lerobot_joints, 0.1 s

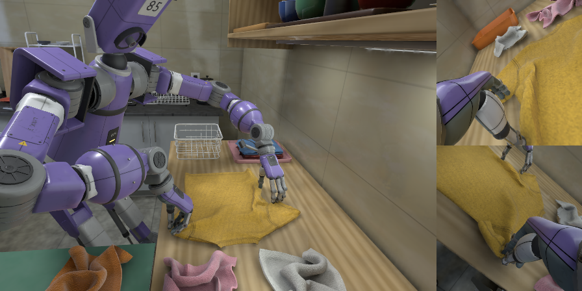R joints 91 61 -97 137 41 -67 56, 337 -140 32, -22 -12 -97, 85 47 -25, 0, tips 15 42 126, 23 53 126, 3 51 127, -13 47 122. L joints 97 45 -94 83 90 -36 -18, 572 151 20, 0 0 -100, -63 78 0, 83, tips 15 2 125, 21 -96 125, 4 -96 125, -12 -97 121. Torso joints 428. Base. Camera 621 -664 528, -27 88 -38, 95 30 4
{"right_j1.pos": 90.5, "right_j2.pos": 60.8, "right_j3.pos": -96.6, "right_j4.pos": 137.3, "right_j5.pos": 40.8, "right_j6.pos": -66.9, "right_j7.pos": 56.3, "right_grip.pos": 0, "right_thumb_x.pos": 15.1, "right_thumb_y.pos": 41.6, "right_thumb_z.pos": 125.9, "right_index_x.pos": 22.6, "right_index_y.pos": 53.4, "right_index_z.pos": 126.3, "right_middle_x.pos": 3.3, "right_middle_y.pos": 51.5, "right_middle_z.pos": 127.3, "right_ring_x.pos": -12.9, "right_ring_y.pos": 47.0, "right_ring_z.pos": 121.8, "left_j1.pos": 97.4, "left_j2.pos": 45.3, "left_j3.pos": -93.5, "left_j4.pos": 83.2, "left_j5.pos": 89.6, "left_j6.pos": -35.9, "left_j7.pos": -18.2, "left_grip.pos": 87, "left_thumb_x.pos": 15.1, "left_thumb_y.pos": 2.5, "left_thumb_z.pos": 124.7, "left_index_x.pos": 21.0, "left_index_y.pos": -96.0, "left_index_z.pos": 125.2, "left_middle_x.pos": 4.0, "left_middle_y.pos": -95.6, "left_middle_z.pos": 125.3, "left_ring_x.pos": -12.4, "left_ring_y.pos": -96.8, "left_ring_z.pos": 121.4, "t1.pos": 427.6, "forward.pos": 0.0, "left.pos": 0.0, "turn_left.pos": 0.0}

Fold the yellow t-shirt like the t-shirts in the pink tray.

{"right_j1.pos": 90.5, "right_j2.pos": 60.8, "right_j3.pos": -96.7, "right_j4.pos": 137.2, "right_j5.pos": 40.7, "right_j6.pos": -66.9, "right_j7.pos": 56.3, "right_grip.pos": 0, "right_thumb_x.pos": 17.0, "right_thumb_y.pos": 69.1, "right_thumb_z.pos": 115.3, "right_index_x.pos": 20.0, "right_index_y.pos": 38.8, "right_index_z.pos": 120.0, "right_middle_x.pos": 4.6, "right_middle_y.pos": 41.4, "right_middle_z.pos": 122.0, "right_ring_x.pos": -12.9, "right_ring_y.pos": 47.5, "right_ring_z.pos": 121.7, "left_j1.pos": 97.0, "left_j2.pos": 44.8, "left_j3.pos": -93.9, "left_j4.pos": 81.9, "left_j5.pos": 90.5, "left_j6.pos": -35.1, "left_j7.pos": -19.5, "left_grip.pos": 87, "left_thumb_x.pos": 14.4, "left_thumb_y.pos": 2.4, "left_thumb_z.pos": 124.7, "left_index_x.pos": 20.9, "left_index_y.pos": -95.9, "left_index_z.pos": 125.3, "left_middle_x.pos": 4.0, "left_middle_y.pos": -95.8, "left_middle_z.pos": 124.7, "left_ring_x.pos": -12.4, "left_ring_y.pos": -96.8, "left_ring_z.pos": 121.4, "t1.pos": 427.9, "forward.pos": 0.0, "left.pos": 0.1, "turn_left.pos": 0.0}
